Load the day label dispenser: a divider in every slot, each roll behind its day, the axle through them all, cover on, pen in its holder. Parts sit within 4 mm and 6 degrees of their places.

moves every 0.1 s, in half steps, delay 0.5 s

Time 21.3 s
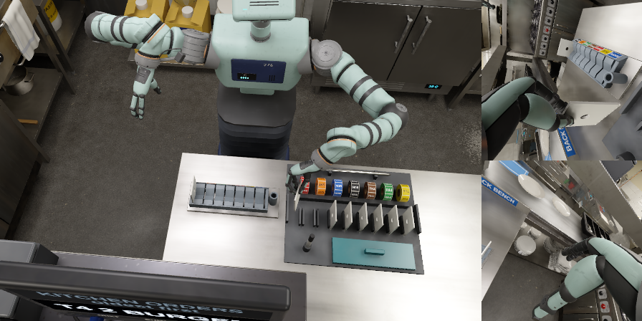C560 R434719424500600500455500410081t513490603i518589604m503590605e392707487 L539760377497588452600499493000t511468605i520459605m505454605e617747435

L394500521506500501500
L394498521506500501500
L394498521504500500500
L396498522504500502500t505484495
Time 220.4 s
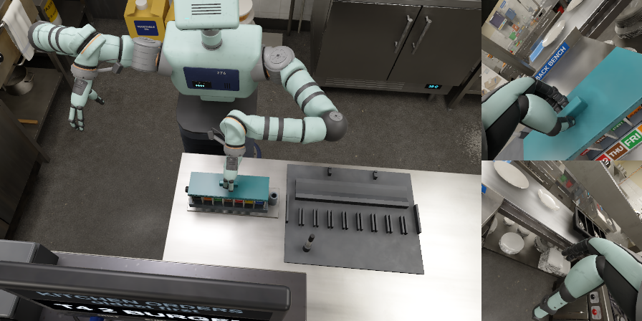C560 R395719414500600500456500410081t513490603i518589604m503590605e352707477 L491777390500600498506502600009t513471604i520450605m505449605e568737420

Lt502486495i498508497m500507497
Lt501495499i499503499m500502499
Lt500501500i500499500m500499500
Lt500501500
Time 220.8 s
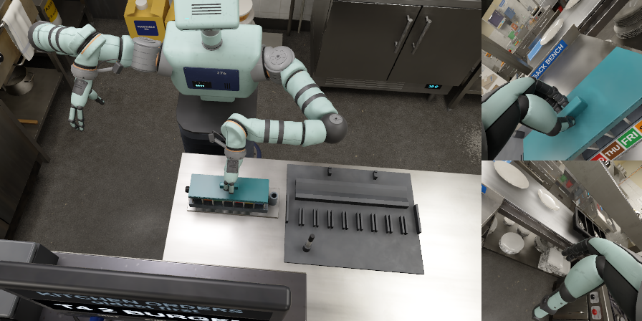C560 R395719414500600500456500410081t513490603i518589604m503590605e352707477 L491780390499600498506502600009t513471604i520450605m505449605e568740420

Lt500501500i500498500m500498500
Lt500502500i500498500m500498500
Lt500505500i500495500m500495500
hold
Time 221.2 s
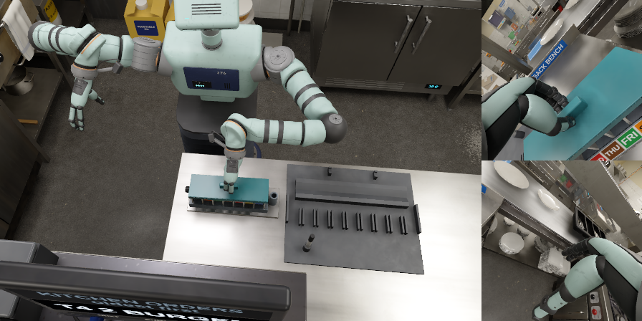C560 R395719414500600500456500410081t513490603i518589604m503590605e352707477 L491780390499600498506502600009t513472604i520450605m505449605e568740420

hold
Lt500502500
L502494501t500503500i500498500m500498500
L504468502i500497500m500497500e502490501
L508442498e504474505
L529444484500504500500e524482515
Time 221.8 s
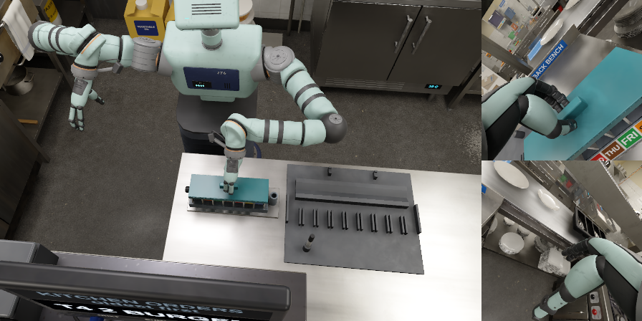C560 R395719414500600500456500410081t513490603i518589604m503590605e352707477 L491780390499600498506502600020t513477604i520444605m505444605e568740420

L551462468500508500500
L573482453500510500500
L585492443500512500500
L591498440500512500500
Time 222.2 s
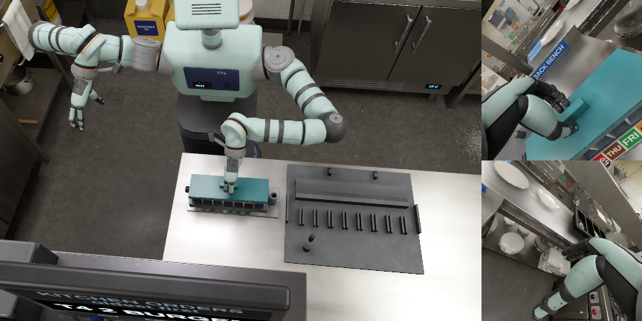C560 R395719414500600500456500410081t513490603i518589604m503590605e352707477 L491777390499600498506502600026t513480604i520442605m505441605e568739420

L591498440501512498500
L587498442499514497500
L586498441498514499500
L586498441500512500500
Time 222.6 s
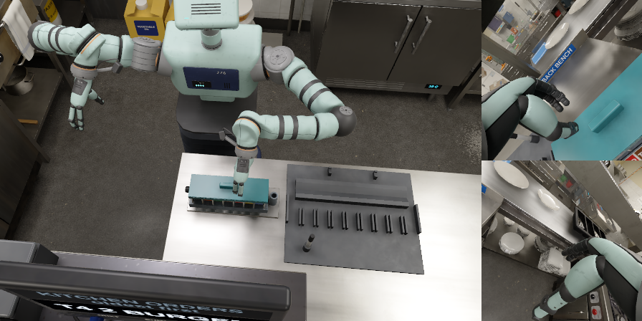C560 R395719414500600500456500410081t513490603i518589604m503590605e352707477 L501769383499600498511502599028t513480604i520440605m505440605e576738425

L588498440501512498500
L588498440499514497500
L585500443498514499500
L571498452498510499500
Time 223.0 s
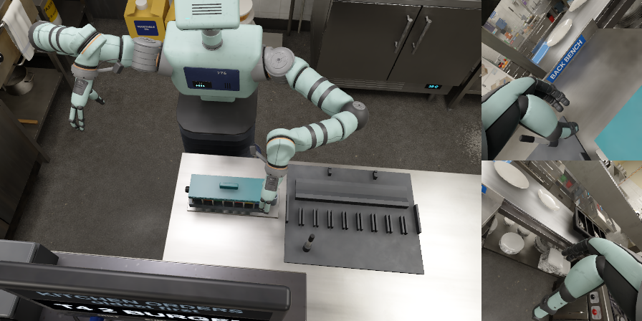C560 R395719414500600500456500410081t513490603i518589604m503590605e352707477 L521769369499600499521501598028t513480604i520440605m505440605e587742433

L556498462499508497500
L531496480
hold
L498496504
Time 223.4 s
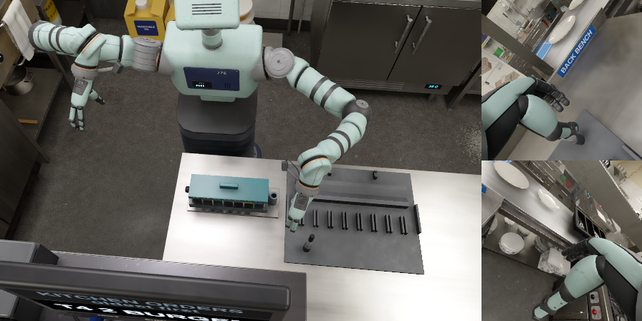C560 R395719414500600500456500410081t513490603i518589604m503590605e352707477 L538769358499600500529500596028t513480604i520440605m505440605e589745436

hold
hold
hold
hold
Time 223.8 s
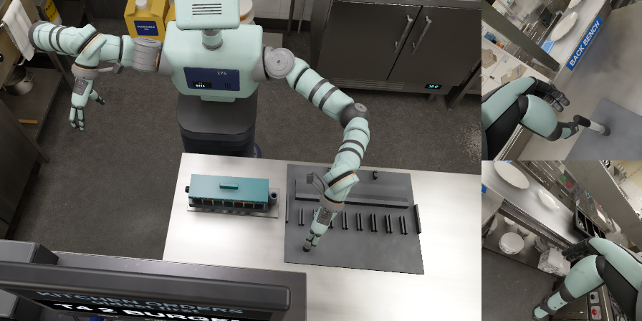C560 R395719413500600500456500410081t513490603i518589604m503590605e352707477 L553769347500600500537500593028t513480604i520440605m505440605e588746434

L496496503
hold
hold
hold
L501514503
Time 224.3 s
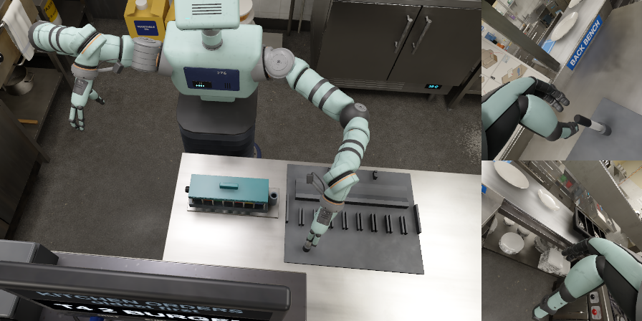C560 R395719414500600500456500410081t513490603i518589604m503590605e352707477 L553769347500600500537500593028t513480604i520440605m505440605e588746434

L501532503t500498500i500502500m500503500
L501538503t500497500i500501500m500501500
L501534503t501493499i499503499m500503499
L500520504t500499500i499500500m501500500
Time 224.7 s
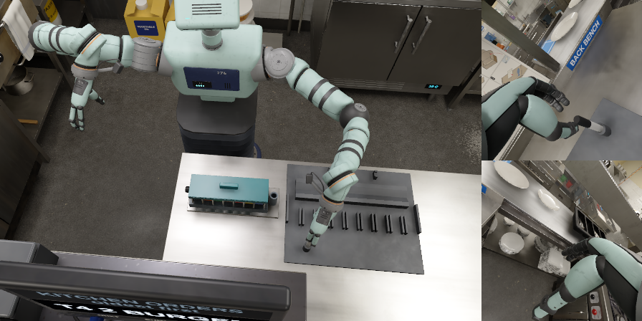C560 R395719414500600500456500410081t513490603i518589604m503590605e352707477 L553769347500600500537500593028t513480604i520440605m505440605e588746434

Lt500497500i500502500m500502500
Lt500502501i500500501
Lt500499500m500501500
Lt500494498i500503499m500503499
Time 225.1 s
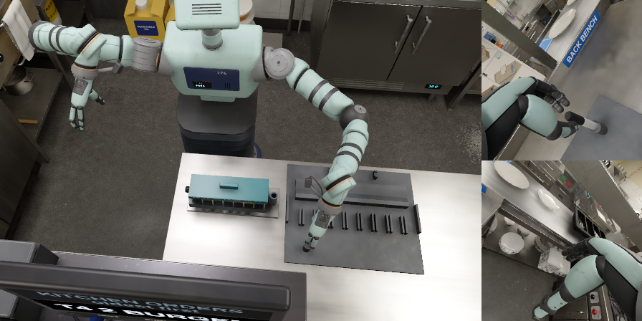C560 R395719414500600500456500410081t513490603i518589604m503590605e352707477 L553776347500600500537500593024t513478604i520441605m505442605e588749435

Lt500496500i500505500m500504500
Li500505500
Lt500499501i500504500m500503501
Lt500497501i500505500m500504501
Lt500496500i500505500m500505500
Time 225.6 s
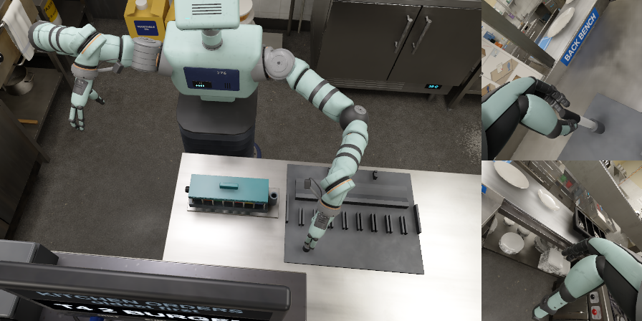C560 R395719414500600500456500410081t513490603i518589604m503590605e352707477 L553778348500600500537500593021t513477604i520442606m505443605e589750436

Lt499500500i500505500m500506500
Lt500496499i500501499m500502499
Lt500491497i499502499m500502498
Lt501486495i499503498m500503497
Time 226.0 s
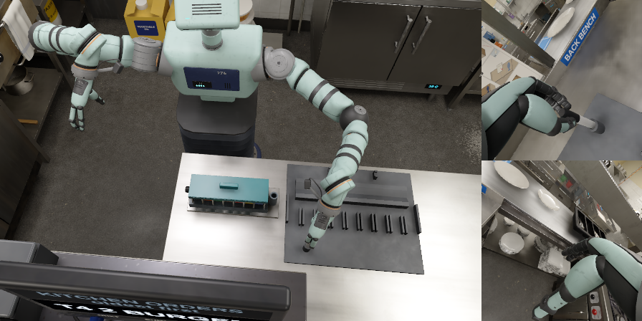C560 R395719414500600500456500410081t513490603i518589604m503590605e352707477 L553778348500600500537500593012t513473604i520448605m505447605e589750436

Lt501487496m500505498
Lt501489496i499505498
Lt501490497m500506497
hold
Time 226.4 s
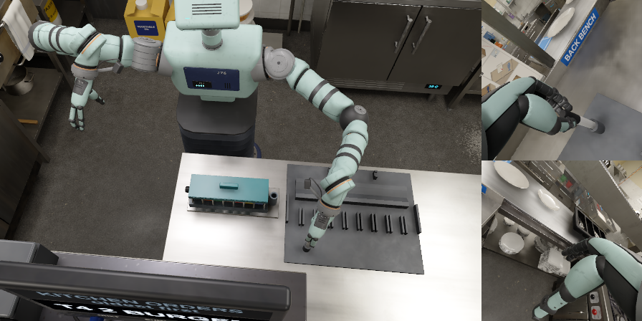C560 R395719414500600500456500410081t513490603i518589604m503590605e352707477 L553778348500600500537500593009t513473605i520451605m505451606e589750436

hold
L499472502
L499444502
L497422505
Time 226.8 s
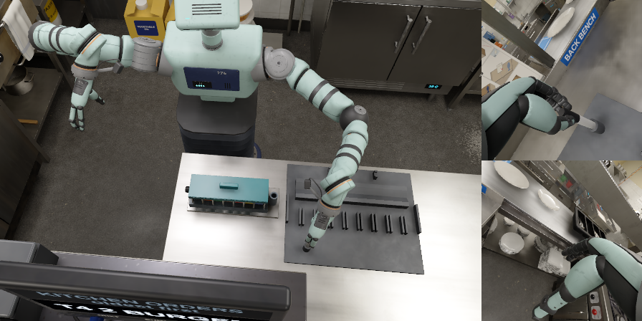C560 R395719414500600500456500410081t513490603i518589604m503590605e352707477 L553778348500600500537500593007t513470604i520450605m505449606e589750436

L493410512
L482406529
L470410548
L462424564499500502500
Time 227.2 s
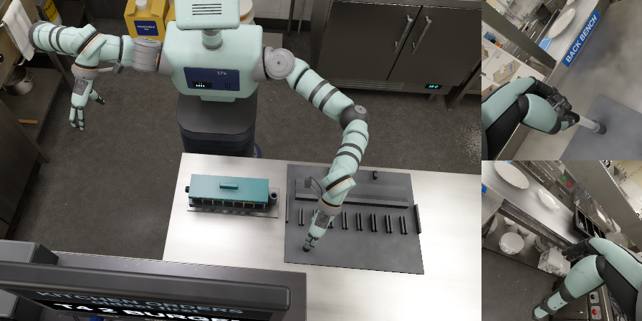C560 R395719413500600500456500410081t513490603i518589604m503590605e352707477 L553774348500600500537500593008t513470604i520450605m506450605e589749435

L455442576
L448466586499500502500
L443486590
L442496592499500502500
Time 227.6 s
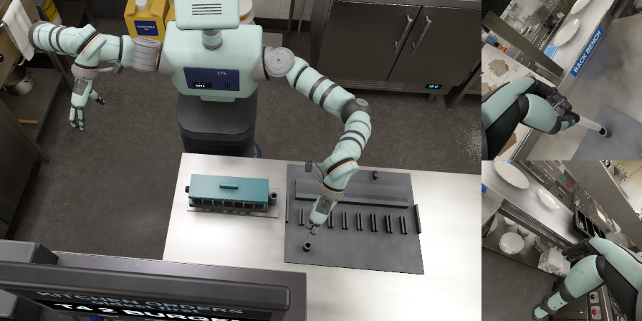C560 R395719413500600500456500410081t513490603i518589604m503590605e352707477 L550756352500600500537500593008t513470604i520450605m506450605e588741434

L443500590
L453504575
L466510555
L482526529
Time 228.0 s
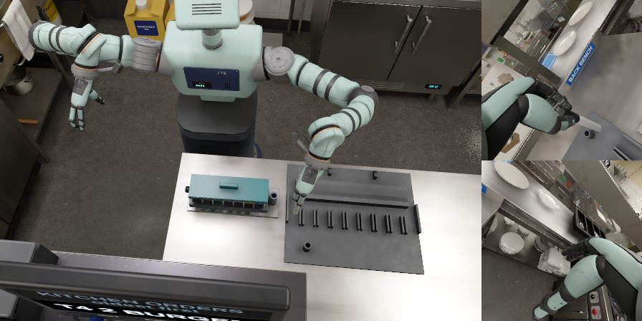C560 R395719414500600500456500410081t513490603i518589604m503590605e352707477 L541746366500600498536502593008t513470604i520450605m506450605e592733440

L494538511
L499528502
hold
hold
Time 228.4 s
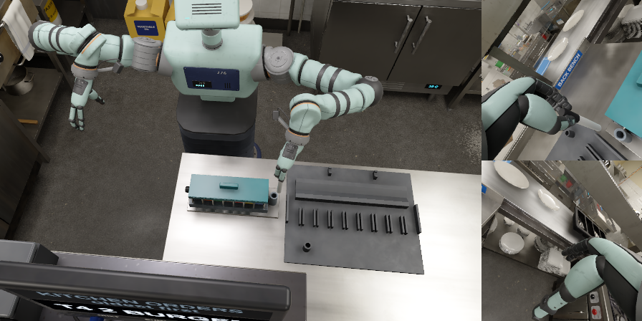C560 R395719414500600500456500410081t513490603i518589604m503590605e352707477 L529747385500600497536503593008t513470604i520450605m506450605e595729446

L500496504
L500500504
L500518504
L500536504502500501500
